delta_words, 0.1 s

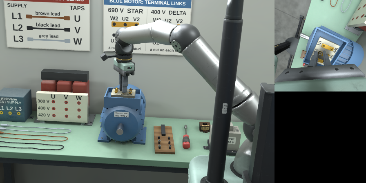R -39 558 1599, 0 100 0, -44 0 90, 17. Camera 800, 1 34 94, 100 -4 0

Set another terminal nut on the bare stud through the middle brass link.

R right 2 up 11 ccw 2
